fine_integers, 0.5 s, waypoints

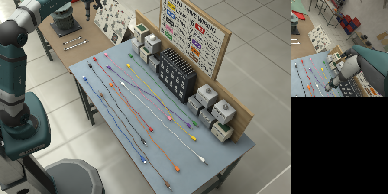R 560 372 1349, 0 1 -100, 82 57 0, 72, tips 15 -12 123, 16 105 124, 6 44 74. Base. Camera 288 -766 2158, 26 53 -80, 90 -44 0
56030,37243,134882,-14554,-27767,-40,7190,1512,-1232,12298,1556,10550,12381,621,4366,7449,0,0,0

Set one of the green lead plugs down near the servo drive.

56042,37249,134931,-14559,-27766,-41,7153,1500,-1198,12309,1573,10561,12423,624,4365,7437,4889,-1,-14
